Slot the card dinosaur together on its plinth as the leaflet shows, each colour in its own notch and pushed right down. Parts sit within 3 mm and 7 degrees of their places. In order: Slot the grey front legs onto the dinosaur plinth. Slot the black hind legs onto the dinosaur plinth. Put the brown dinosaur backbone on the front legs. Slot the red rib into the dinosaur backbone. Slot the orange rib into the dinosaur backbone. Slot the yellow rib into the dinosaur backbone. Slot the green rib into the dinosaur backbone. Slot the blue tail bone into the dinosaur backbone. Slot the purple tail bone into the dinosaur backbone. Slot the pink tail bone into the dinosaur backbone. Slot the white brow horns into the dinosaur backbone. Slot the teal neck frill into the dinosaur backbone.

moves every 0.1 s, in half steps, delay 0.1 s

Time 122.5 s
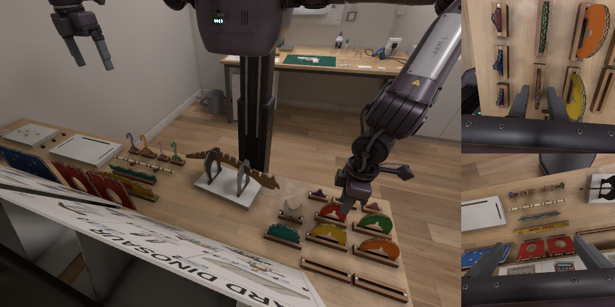C540 R402545406500600500590500457110e400455480 L574630342500600500464500407028e616509379

L501512503
hold
hold
L498498504500500500472
hold
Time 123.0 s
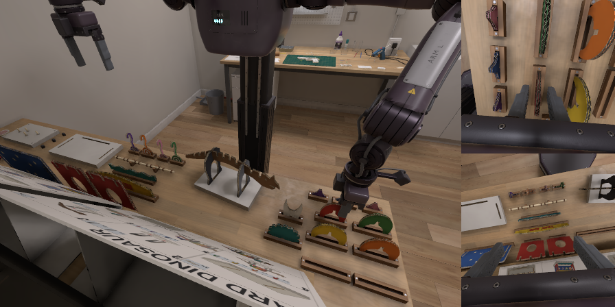C540 R402545406500600500590500457110e400455480 L575633342500600500464500407028e615511378

hold
hold
hold
hold
hold
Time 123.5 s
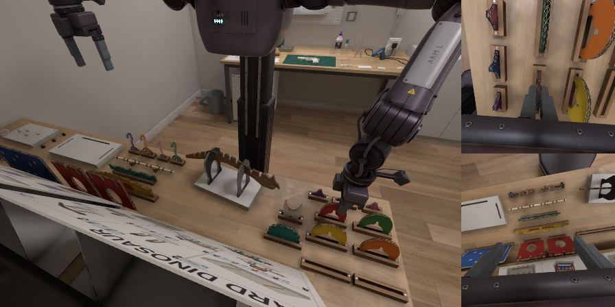C540 R402545406500600500590500457110e400455480 L574633342500600500464500407006e615511377

hold
L499470502
L497440501500502500500
L488422508500512500500
L477418514500526500500
L467426516500534500500
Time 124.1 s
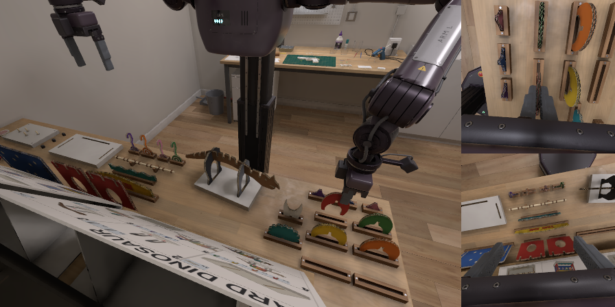C540 R403545406500600500590500457110e400455480 L573620342500600500458500409006e619508382

L460442518501536498500
L455450518501538498500
L450456520502538501500
L449458524502538501500
L448462526500538500500
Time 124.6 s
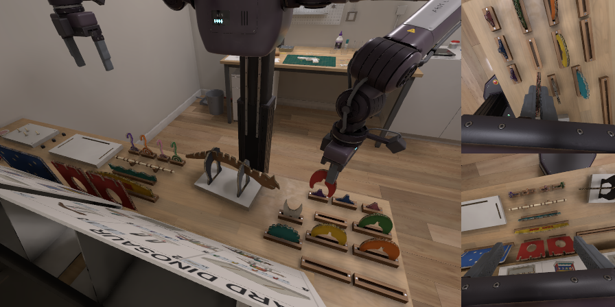C540 R402545406500600500590500457110e400455479 L561605347500600500429500430006e619507383

L446464525500538500500
L444466524500538500500e472490464
L442470525500538500500e467488460
L442472525500538500500e464490461
L443474528502538501500e457492462
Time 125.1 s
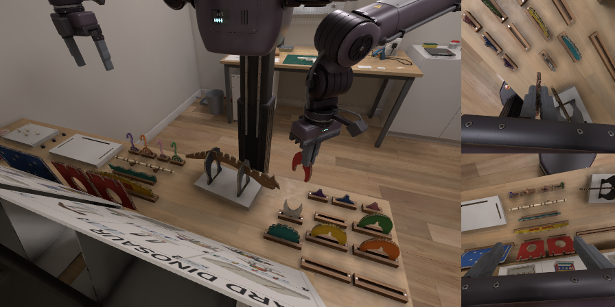C540 R402545406500600500590500457110e400455479 L545596354500600500408500460006e613505375

L441476527502536501500e454486459
L441478527500536500500e444478457
L441478527500538500500e442462458
L441480527500538500500e434462461
L439482526500538500500e435470464
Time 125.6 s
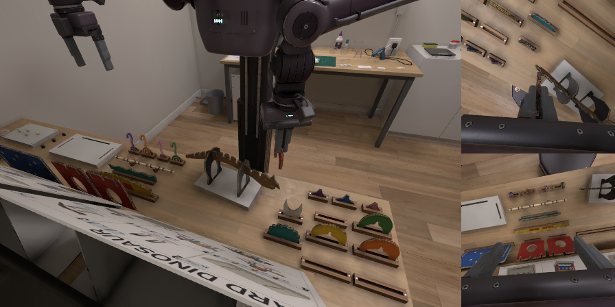C540 R402545406500600500590500457110e400455480 L529589360500600500400500495006e600499364

L438486528501538503500e430470470
L438486528501538503500e426464475
L441490527500536500500
L438492528500536500500
L438498528499534502500
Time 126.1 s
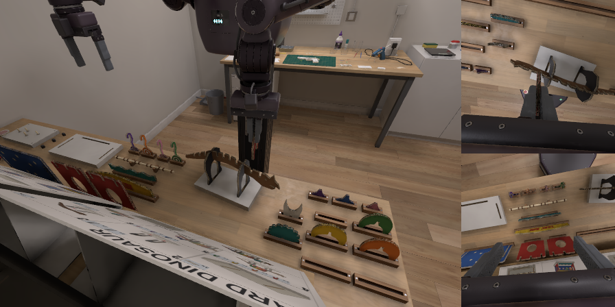C540 R402545406500600500590500457110e400455480 L511586368501600500405501531006e580490356

L443506526499530502500
L457514521500520500500
L472520514502510501500
L488516508
hold
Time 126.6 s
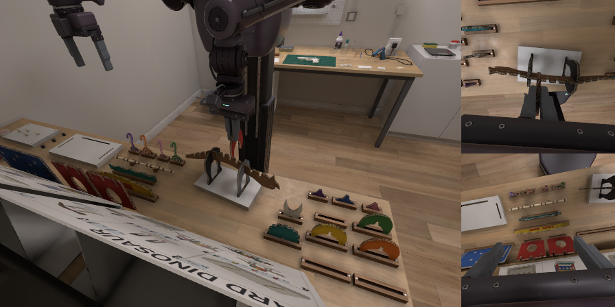C540 R402545406501600500590500457110e400455480 L499589373501600501413500550006e563491352

hold
hold
L502498501
hold
L503498499
hold
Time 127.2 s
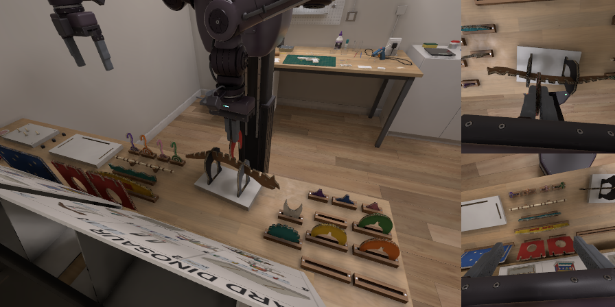C540 R402545406501600500590500457110e400455480 L499590373500600501413500549006e563492352

hold
hold
L502518501
L502538501
L501556503
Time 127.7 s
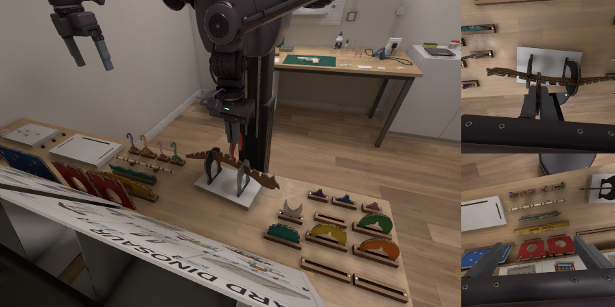C540 R402545406501600500590500457110e400455480 L499593373500600501413500549006e563492352

L502564501e480532496
L504560502
L504548502
L503528503
hold
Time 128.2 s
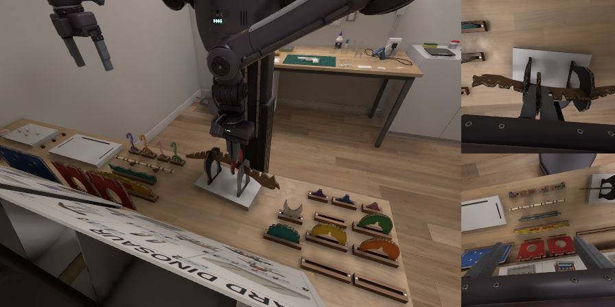C540 R402545406501600500590500457110e400455480 L499608373500600501413500549006e559501351

L502498501
hold
hold
L502502501
L501508503
L500508504
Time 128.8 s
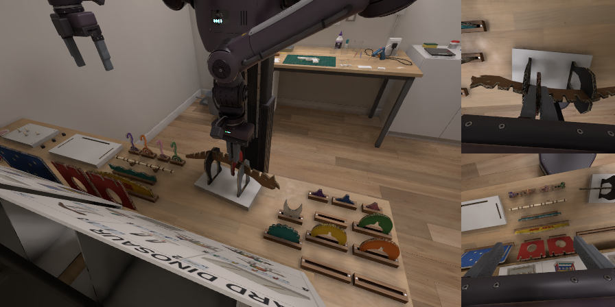C540 R402545406501600500590500457110e400455480 L499609373500600501413500549006e559502351

L498508504
L499508502
L502508501
L504508502
L504510502
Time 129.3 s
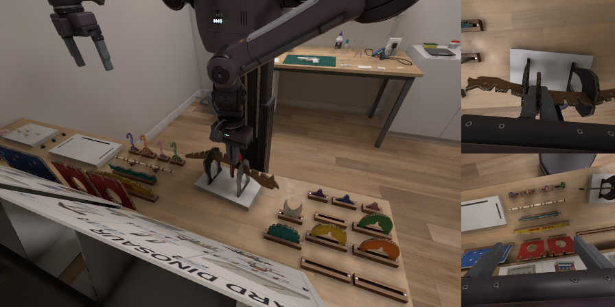C540 R402545406501600500590500457110e400455480 L498611373500600501413500549006e558503351

L504510500
L504510500
L504510502
L502510501
L503506499
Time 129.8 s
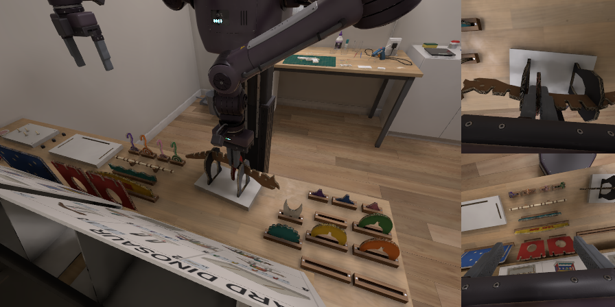C540 R402545406501600500590500457110e400455480 L499614373500600501413500549006e557505351

hold
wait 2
L502500501498500499510
L502500501498500499509
hold
hold
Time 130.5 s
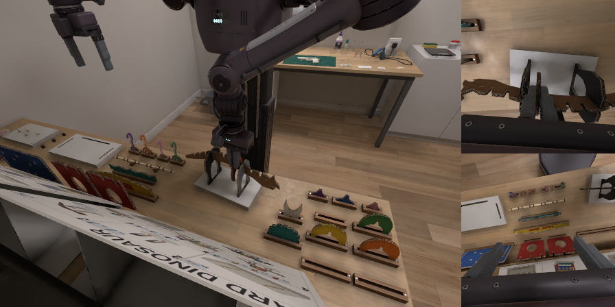C540 R402545406501600500590500457110e400455480 L499615373501600500413501549013e557506351

L501488503
L501464503
L504438500
L509418499e525448502
L521420491500494500513e534450506
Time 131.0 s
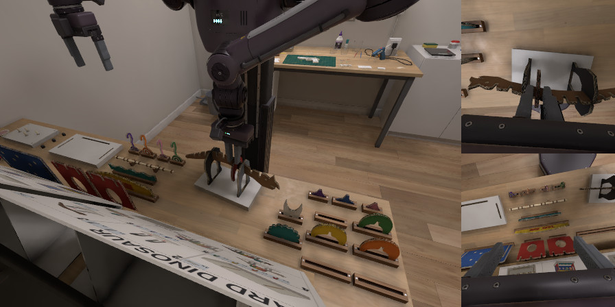C540 R402545406501600500590500457110e400455480 L499607373500600500413500549015e559502351

L548452473500484500500e566472508
L570486458500474500500e584494512
L575504456500468500500e578504516
L569510460500466500500e568508518
L566512463500466500500e563510520
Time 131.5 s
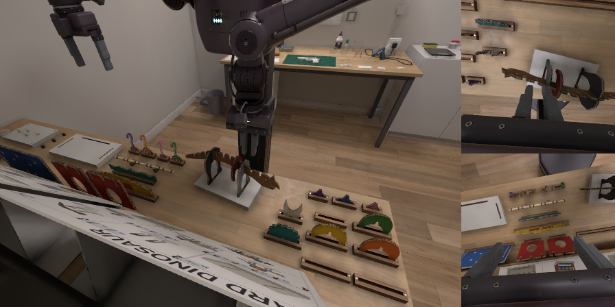C540 R402545406501600500590499457110e400455480 L512597365500600500406500533023e577495354

L563514464500464500500
L563516464500464500500
L563516464500464500500
L563516464500466500500
L563516464498466499500
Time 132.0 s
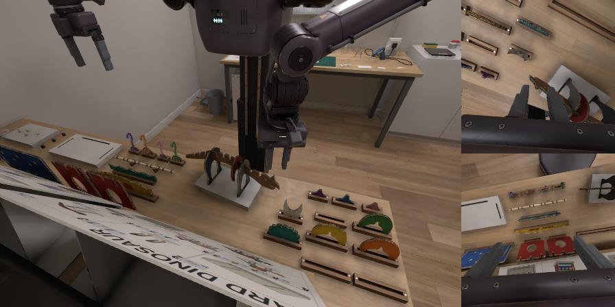C540 R402545406501600500590499457110e400455480 L529601354499600500400499499028e595498361

L563518464498464499500
L563518464501464498500
L562518465501466498500
L560518465498466499500
L560518465498464499500
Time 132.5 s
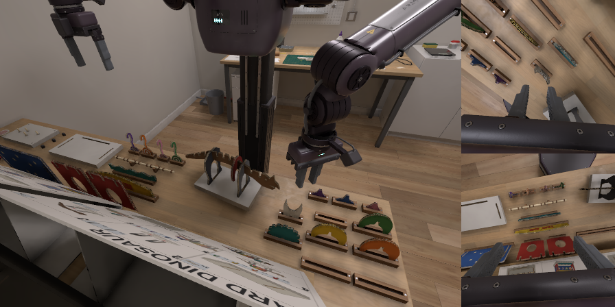C540 R402545406500600500590500457110e400455480 L546606343500600501406500466028e606502369

L561518463500464500500
L561518463500466500500
L562518465498466499500
L560518465498464499500
L560520465500464500500
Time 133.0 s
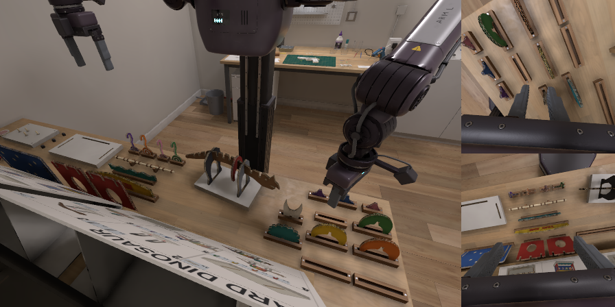C540 R402545406500600500590500457110e400455480 L564612333500600500423500437028e612504374

L560520465500466500500
L558520466498466499500
L554518469498468499500
L551516472500472500500
L546514474500474500500
